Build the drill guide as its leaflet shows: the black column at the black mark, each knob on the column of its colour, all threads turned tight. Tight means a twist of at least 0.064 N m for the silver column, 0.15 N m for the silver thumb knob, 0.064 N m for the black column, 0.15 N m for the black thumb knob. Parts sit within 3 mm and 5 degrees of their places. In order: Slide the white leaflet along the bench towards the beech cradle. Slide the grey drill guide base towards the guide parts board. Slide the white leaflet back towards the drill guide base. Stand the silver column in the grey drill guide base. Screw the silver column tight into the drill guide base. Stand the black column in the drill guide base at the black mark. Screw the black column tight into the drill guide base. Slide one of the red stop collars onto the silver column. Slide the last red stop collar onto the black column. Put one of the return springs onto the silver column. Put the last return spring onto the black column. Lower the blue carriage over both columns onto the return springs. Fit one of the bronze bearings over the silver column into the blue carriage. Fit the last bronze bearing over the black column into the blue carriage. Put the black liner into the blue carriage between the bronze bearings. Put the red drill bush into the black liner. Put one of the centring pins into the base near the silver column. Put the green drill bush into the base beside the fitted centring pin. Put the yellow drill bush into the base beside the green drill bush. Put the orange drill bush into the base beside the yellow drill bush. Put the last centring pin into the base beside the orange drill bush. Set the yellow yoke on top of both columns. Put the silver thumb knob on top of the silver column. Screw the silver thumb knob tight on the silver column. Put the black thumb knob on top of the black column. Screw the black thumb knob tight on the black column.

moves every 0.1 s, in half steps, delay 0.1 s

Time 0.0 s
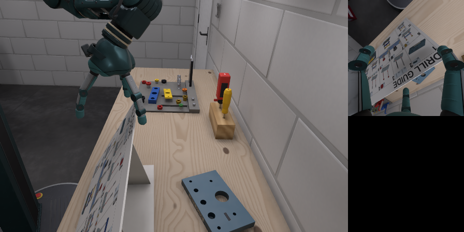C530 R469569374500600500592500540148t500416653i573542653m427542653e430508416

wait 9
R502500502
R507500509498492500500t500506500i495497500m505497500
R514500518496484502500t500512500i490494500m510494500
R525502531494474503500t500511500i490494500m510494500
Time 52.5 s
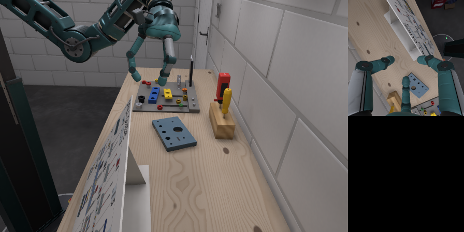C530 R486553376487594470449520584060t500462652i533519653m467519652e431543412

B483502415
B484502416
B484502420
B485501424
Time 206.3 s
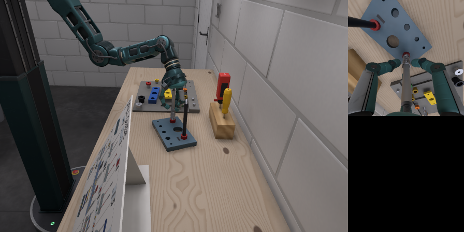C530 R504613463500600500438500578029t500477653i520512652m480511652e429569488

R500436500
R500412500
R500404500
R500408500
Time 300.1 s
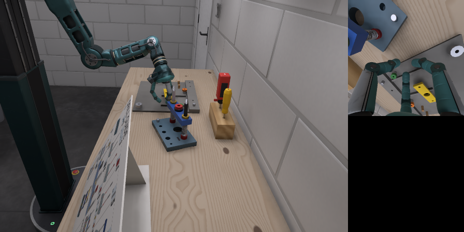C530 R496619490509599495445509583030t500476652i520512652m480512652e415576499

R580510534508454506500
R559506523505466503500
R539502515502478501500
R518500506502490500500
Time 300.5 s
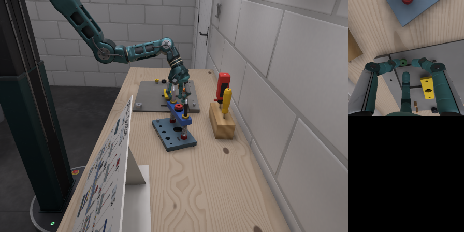C530 R512621497504600501422503563030t500476652i520512652m480512652e430569500

hold
hold
hold
hold
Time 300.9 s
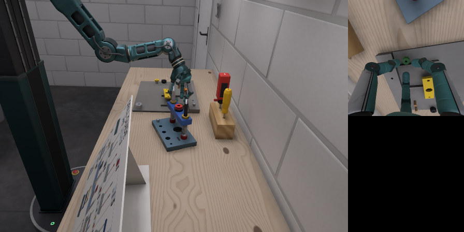C530 R512621497505600502422503562030t500476652i520512652m480512652e430568500

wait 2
R500518500
R502536500
R502538501
R500528502
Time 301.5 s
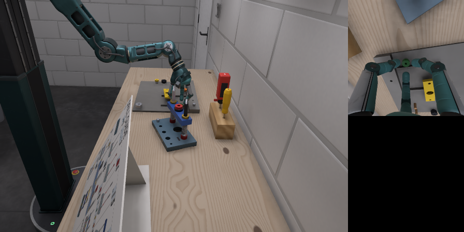C530 R513626497505600502422503562030t500476652i520512652m480512652e431568500

R500516500
hold
hold
hold
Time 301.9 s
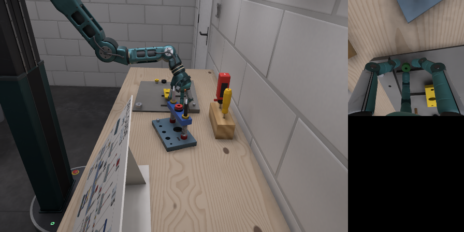C530 R513629497505600502422503562030t500476652i520512652m480512652e431568500

Rt500505500i496498500m504498500
hold
Rt500505500i496498500m504498500
Rt500505500i496498500m504497500
Rt500505500i496498500m504497500
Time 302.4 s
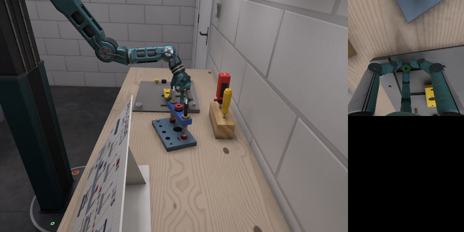C530 R513629497505600502422503562022t500481652i517510652m483510653e431568500

Rt500505500i496498500m504497500
Rt500502499i498499499m503498499
Rt500506497i493496496m508496496
Rt500509495i488493493m513493492
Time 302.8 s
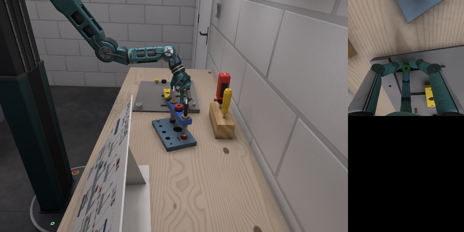C530 R513629497505600502422503562017t500484653i515509653m485509653e431568500

Rt500511494i486492492m514492491
R498490500
R498474500
R490454494i488493493
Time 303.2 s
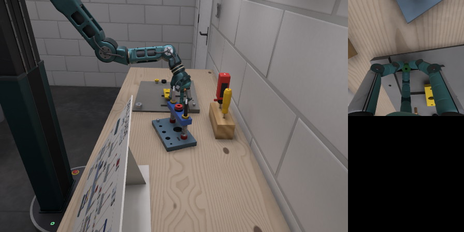C530 R513626497505600502422503562015t500485652i514508652m486508652e430569500

R476436485500500498500t500509496
R449436469497502495500
R421448453494504493500
R404464441494504491500
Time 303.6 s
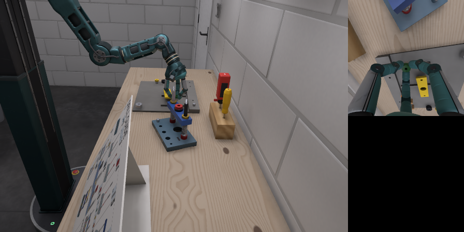C530 R503614491509600500423507563015t500485652i514508652m486508652e420574498

R400474433494504491500
R416488425495502495500
R449500414498500500500
R487514402502498508500
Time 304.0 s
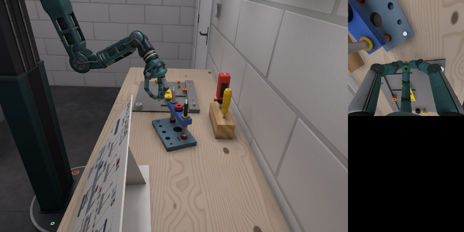C530 R485610475514599497424513564015t500485652i514508652m486508652e403580494

R521524396505496511500
R533530406507496511500
R528532430506498509500
R518534457503498505500
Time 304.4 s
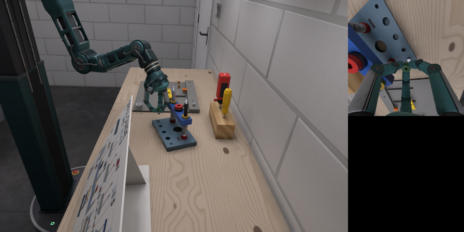C530 R490617455506600502422503562015t500485652i514508652m486508652e413577486

R508534484
R501526498
R499514502
hold
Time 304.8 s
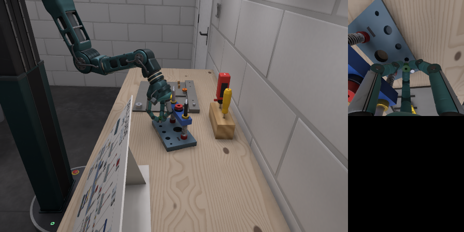C530 R491622453505600502422502562015t500485652i514508652m486508652e413576485

hold
hold
hold
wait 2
R500502500
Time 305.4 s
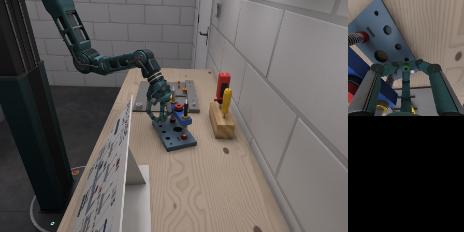C530 R491622453505600502422503562015t500485652i514508652m486508652e413576485

R500506500
R500510500
R500510500
R500510500
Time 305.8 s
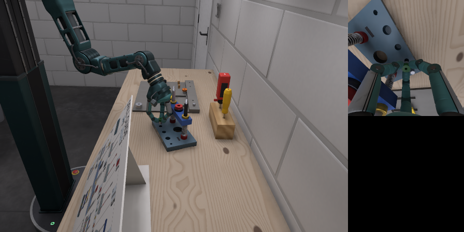C530 R491624453505600502422503562015t500485652i514508652m486508652e413576485

R500510500
R500510498
R500510498
R500510500
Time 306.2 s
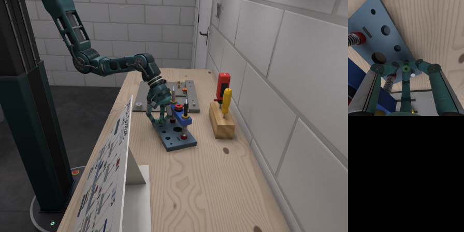C530 R491626453505600502422503562015t500485652i514508652m486508652e413576485

R500510500
R500510500
R500510500
Rt500510495i488494494
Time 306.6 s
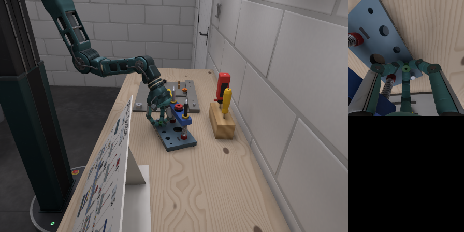C530 R491629453505600502422503562015t500485652i514508652m486508652e413576485

R500502500
hold
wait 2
Rt500505498i494497497m507496497
Rt500499500i499500500m501500500
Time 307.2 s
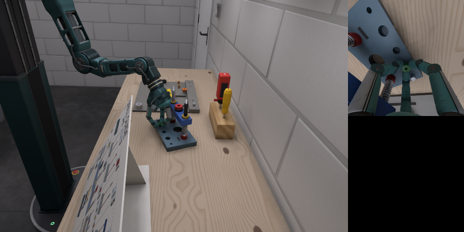C530 R491629453505600502422503562015t500485652i514508652m486508652e413576485

Ri501500500m499500500
Rt500499500i501501500m499501500
Rt500498499i502501499m498501499
Rt500497500i502501500
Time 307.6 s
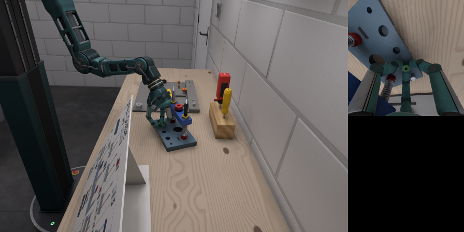C530 R491629453505600502422503562019t500483652i515509652m484509653e413576485

Ri502501500m498501500
Rt500498500
R500492502t500498500i502501500
R500476502
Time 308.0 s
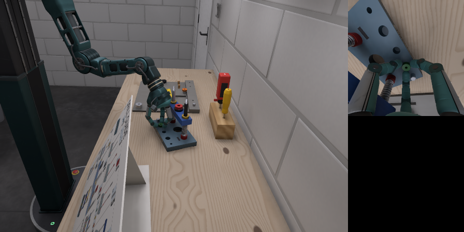C530 R491629453505600502422503562023t500480652i517510652m482510652e413576485

R497452505
R493430514
R482430535m499501500
R468448563
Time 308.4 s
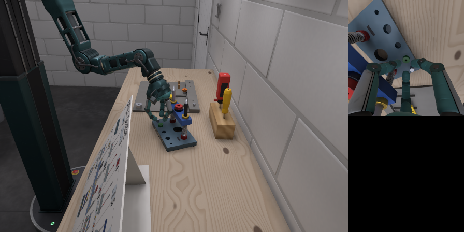C530 R491619454505600502422503562025t500479652i518511652m482510652e413576485

R455474587502502500500
R447496605
R447508613502500500500
R450512619
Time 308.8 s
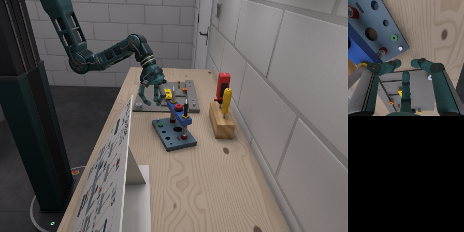C530 R482612472506600502422504563026t500479652i518511652m481511652e404580492

R458512619502498500500
R467512623
R480512624502496500500
R491512627502494501500
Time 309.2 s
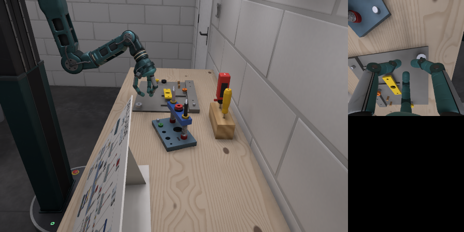C530 R473614497507600502422504562026t500479652i518511652m481511652e394581497

R501512627500492502500
R510512627500492502500
R514512626500492502500
R514512628500490502500
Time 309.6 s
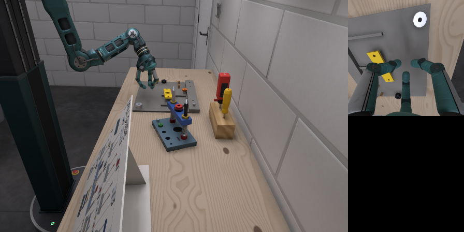C530 R473617528507600502418504557026t500479652i518511652m481511652e401580506

R514510628500490502500
R515510626502490501500
R514510620502492501500
R512510610500492502500
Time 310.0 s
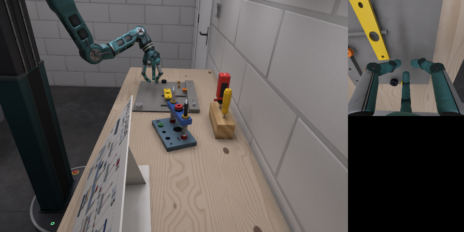C530 R475619553506600502415504552026t500479652i518511652m481511652e409575517

R511506588500494502500
R508504562502496500500
R504502534502498500500
R501500512
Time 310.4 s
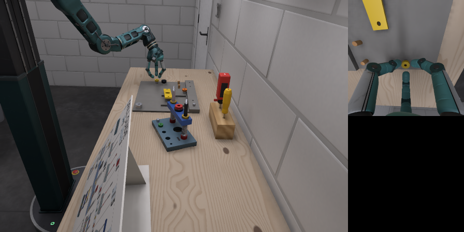C530 R478621572504600502412503548026t500479652i518511652m481511652e415568530

hold
R500500500
hold
hold
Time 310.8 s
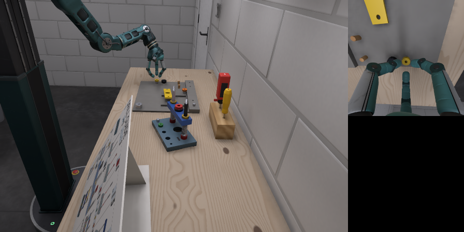C530 R478621574504600502412503548026t500479652i518511652m481511652e416567531

hold
hold
R500506500500504500500t500496500i503502500m497502500
R500514500500510500500
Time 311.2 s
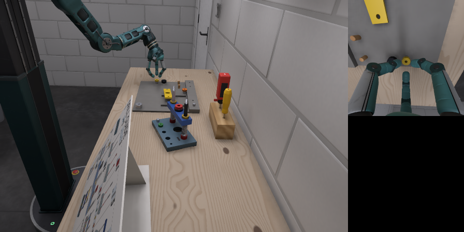C530 R478621574504600503412503548026t500479652i519511652m481511652e416567531

R502524501500512500500
R502532501500510500500
R500528500
R500518500
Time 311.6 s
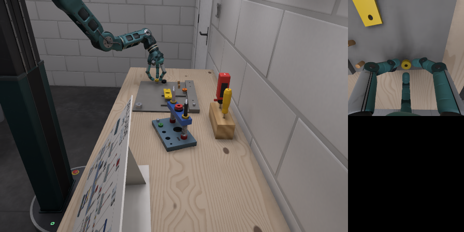C530 R478627574504600502416502555033t500475652i521512652m478513652e417566533

hold
R500502500
hold
hold
Rt500502501i499499501m502499500
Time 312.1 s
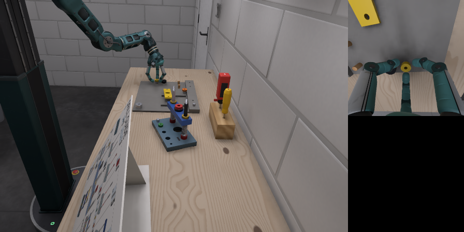C530 R478629574505600502416503555034t500475652i521512652m478513652e417566533

Rt500504501i497498501m504498500
Rt500505500
Rt500506500i495497500m504497500
Rt500506500i495497500m504497500
Rt500505500i495497500m504497500
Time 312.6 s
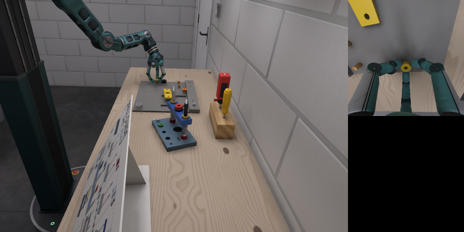C530 R478629574505600502416503555025t500480653i518511653m482511653e417566533

Rt500501500i499499500m505497500
Rt500504498i495497497m504498498
Rt500508496i490494494m509495495
Rt500509495i489493494m509495494
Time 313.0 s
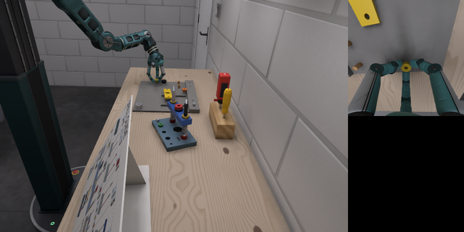C530 R478629574505600502416503555019t500483653i516509653m484509653e417566533

R500498498t500509496
R501484496i490494495
R502470489500502500500
R502470465
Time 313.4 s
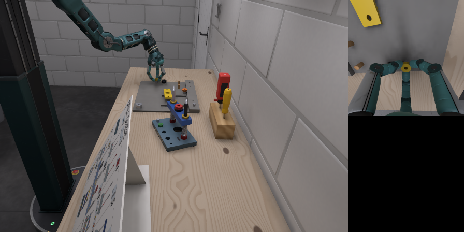C530 R478625573505600502417503555018t500483652i516509652m485509652e417567532

R501478436500504498500
R505484406499506496500
R506486388497506497500
R506488379497506497500t500510496i488493494m510494495
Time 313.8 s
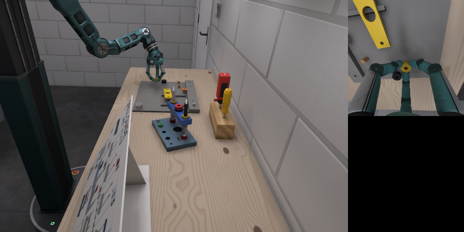C530 R479621555507600502419505558018t500483652i516509652m485509652e412573520

R506490377497506495500t500511495i487492493m512493494
R505490375497506495500t500512495i486491493
R505488375497506495500i487492493
R506488377497508497500i487492493
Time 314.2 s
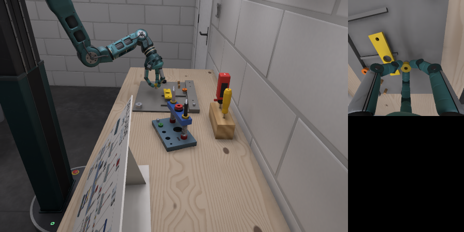C530 R480619531510599500421508561018t500483653i515509652m485509652e406578510

R508488377497508497500i487492493
R508488377497506495500
R505488375497506495500
R506488377497506495500
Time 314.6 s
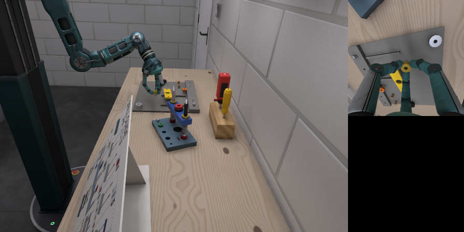C530 R482617504513599498425511565018t500483653i515509652m485509652e401580501

R506488377497508495500
R506488377497508495500
R508488377497506497500
R516492379498502500500
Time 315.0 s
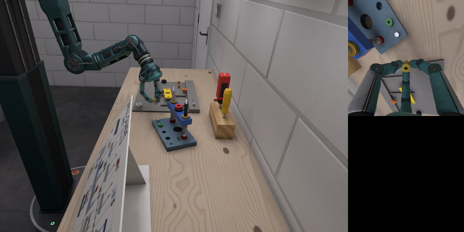C530 R484614473516599496429515569018t500483653i515509652m485509652e399581494

R527496381501498504500
R541500387504492509500
R550506400506488515500
R544518424505488513500
